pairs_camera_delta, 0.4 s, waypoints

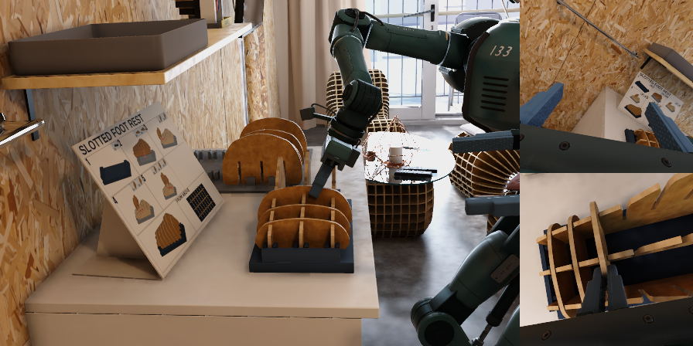R 114 34 1277, -40 86 33, 13 -30 95, 5. L 258 1 775, -98 7 20, 11 -62 77, 110. Base. Camera 546, -5 -95 -30

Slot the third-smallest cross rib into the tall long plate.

R: position x=+0 y=+17 z=+6 rotation rx=+0.1 ry=+0.0 rz=-0.1 grip=-5 | L: position x=+0 y=+0 z=+0 | base forward=+0 left=+0 turn_left=+0.0
